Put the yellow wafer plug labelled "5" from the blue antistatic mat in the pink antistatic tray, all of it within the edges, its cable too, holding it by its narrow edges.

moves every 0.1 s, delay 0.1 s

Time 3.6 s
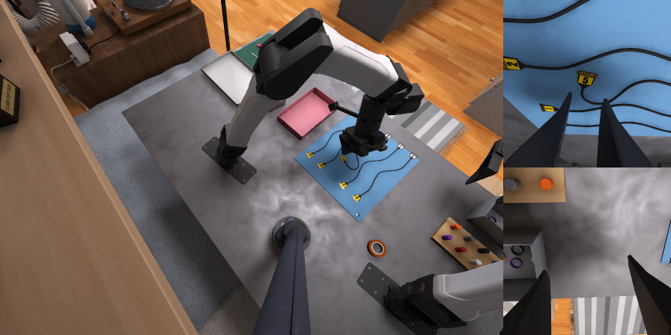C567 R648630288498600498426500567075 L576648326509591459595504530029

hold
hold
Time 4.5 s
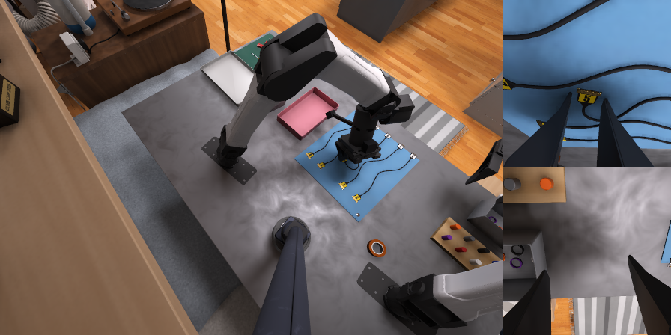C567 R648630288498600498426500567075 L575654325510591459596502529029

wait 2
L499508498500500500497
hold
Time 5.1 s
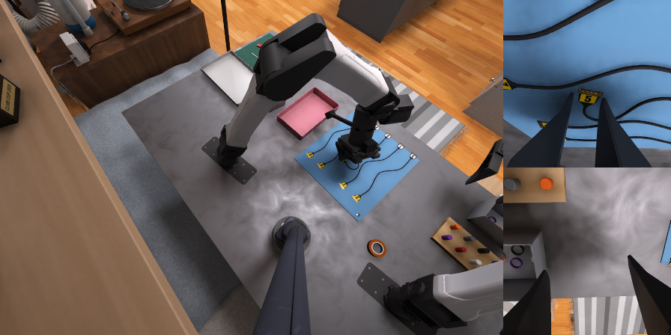C567 R648630288498600498426500567075 L575654324511591459595502530023

L501508498500501500497
hold
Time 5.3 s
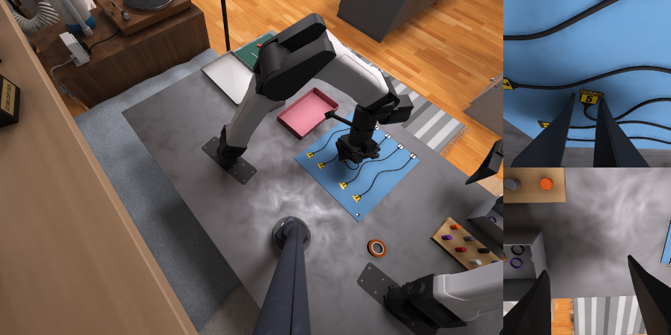C567 R648630288498600498426500567075 L575654324510591459595503530020

L502508499500501499497
hold
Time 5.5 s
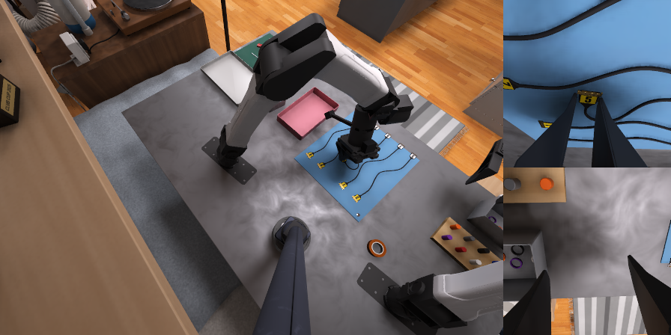C567 R648630288498600498426500567075 L575654325511591459595502530020

hold
L502508498500501500497
hold
hold
L500500500500500500500
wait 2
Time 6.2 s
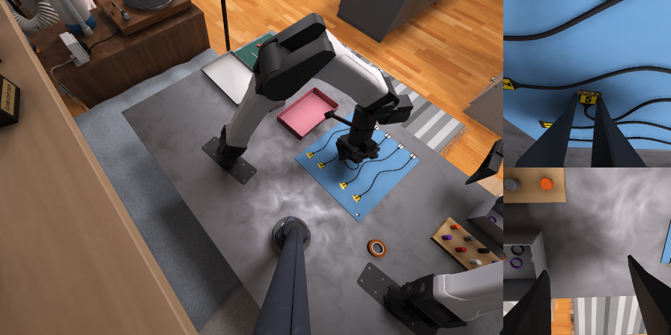C567 R648630288498600498426500567075 L574654324510591459595503530020

hold
L501501499500500500507
hold
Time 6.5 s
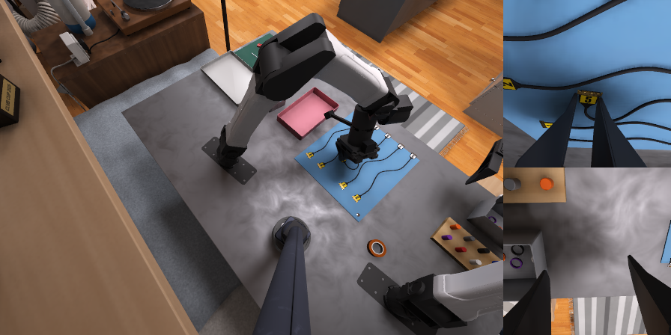C567 R648630288498600498426500567075 L574654324510591459595503530027

hold
L502498499500501499500
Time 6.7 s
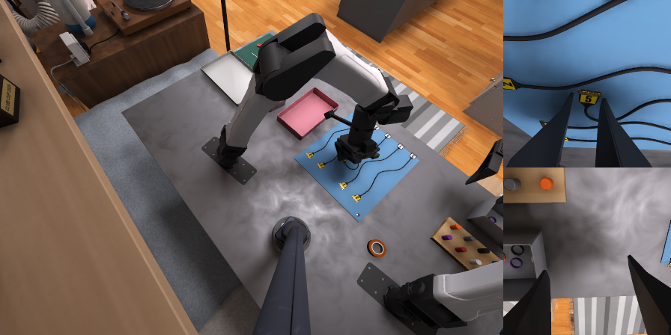C567 R648630288498600498426500567075 L574654324510591459595503530027

L503495498
L503500498
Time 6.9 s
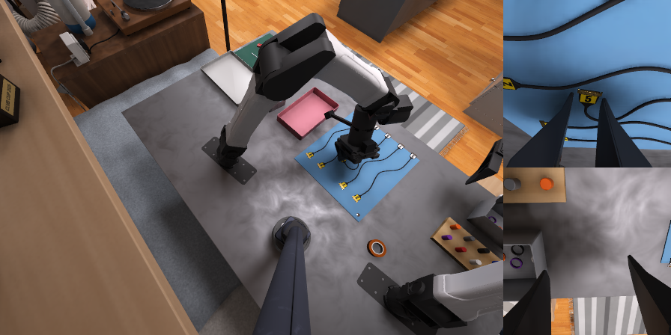C567 R648630288498600498426500567075 L575653324510591459595503530027

L502508499
L501510500
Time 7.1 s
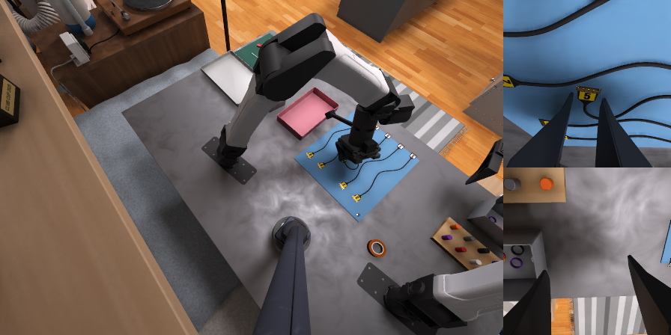C567 R648630288498600498426500567075 L575654324511591459595502530027

L500508499
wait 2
L500508499500500500497
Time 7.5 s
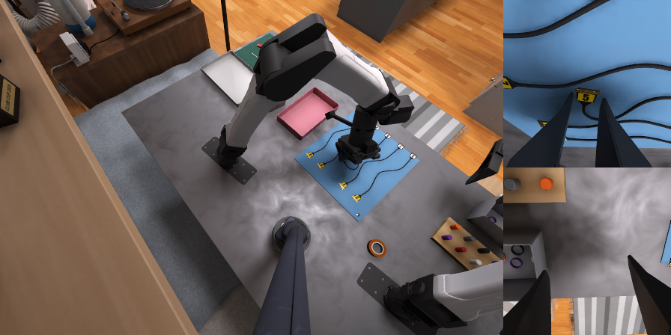C567 R648630288498600498426500567075 L575654324511591459595502530027

hold
L501509500500501500497
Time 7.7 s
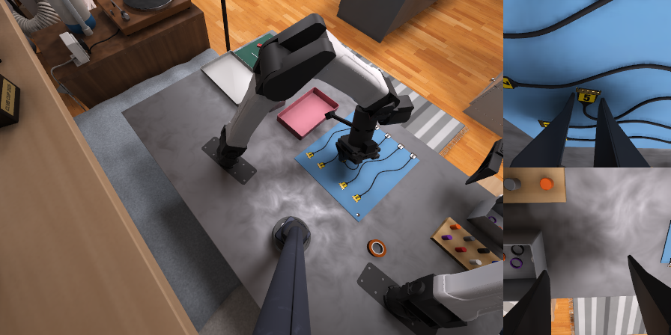C567 R648630288498600498426500567075 L575654324510591459595503530021

hold
L502508498500501499497
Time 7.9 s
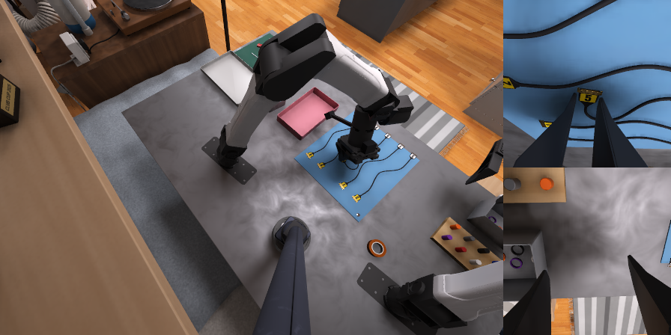C567 R648630288498600498426500567075 L574654324510590459595503530019

hold
L503509500500501499497
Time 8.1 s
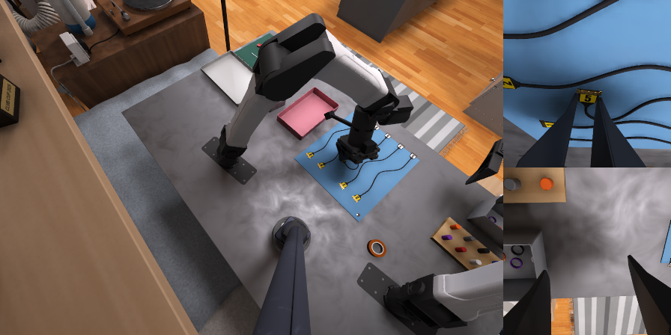C567 R648630288498600498426500567075 L574654324511590459595502530018

hold
L503508499500501500497
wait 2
L504499502500500499500
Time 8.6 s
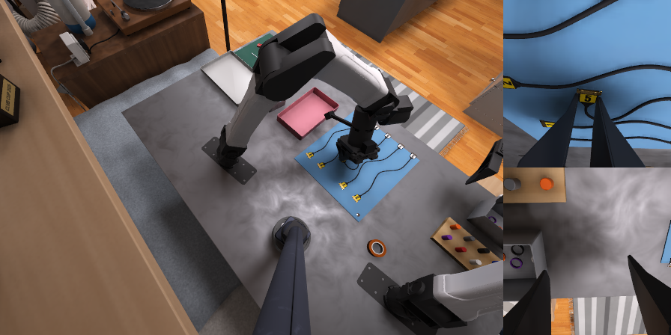C567 R648630288498600498426500567075 L574654324511590459595503530018

L506490505
L510480507499500498500
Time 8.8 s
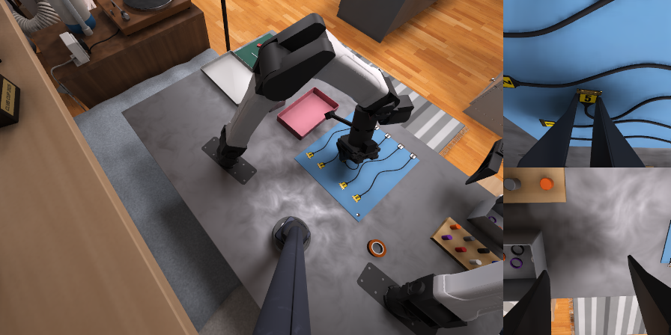C567 R648630288498600498426500567075 L575652325511590459595502530018

L514472511499499497500
L516464515499499496500
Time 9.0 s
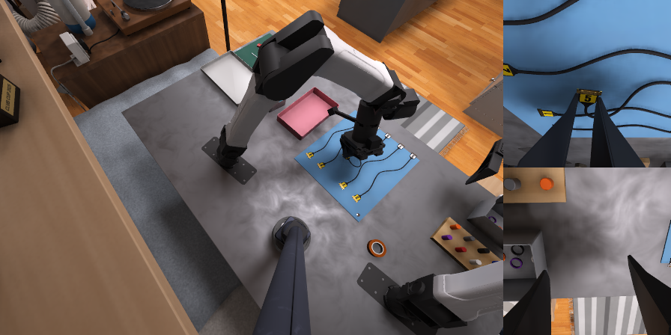C567 R648630288498600498426500567075 L578647327513590458595501531018

L517456517498499496500
L518452520498499494500
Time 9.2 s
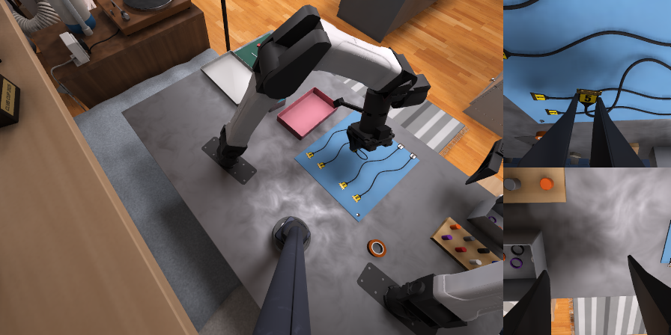C567 R648630288498600498426500567075 L581638330516589458595498531018

L519451522498498491500
L520453524498498489500
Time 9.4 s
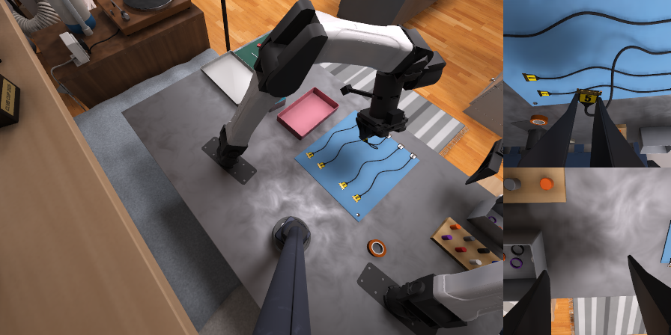C567 R648630288498600498426500567075 L586626336524587457594490533018

L522455525499497487500
L523458526500496485500
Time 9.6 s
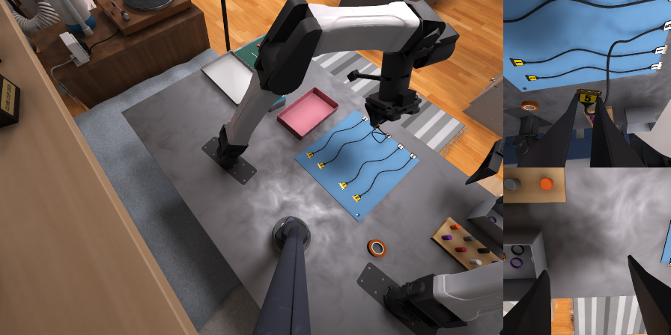C567 R648630288498600498426500567075 L591617341534584457592481535018

L522459528500496483500
L516459529501497483500
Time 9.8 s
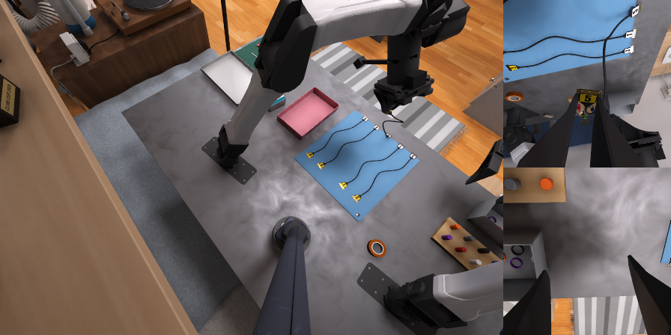C567 R648630288498600498426500567075 L594611345542581458589473537018

L506460529503497484500
L493461528505498487500
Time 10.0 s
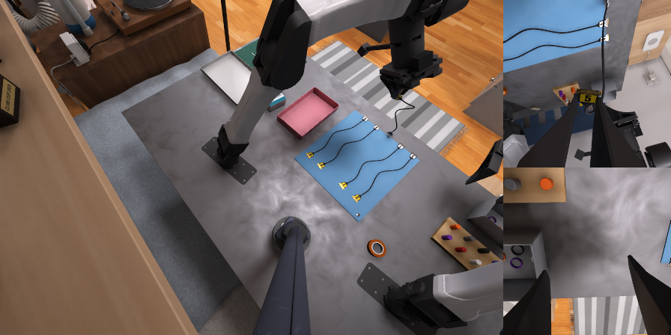C567 R648630288498600498426500567075 L595602352552576461584462539018

L481460528507498489500
L469462525508499492500
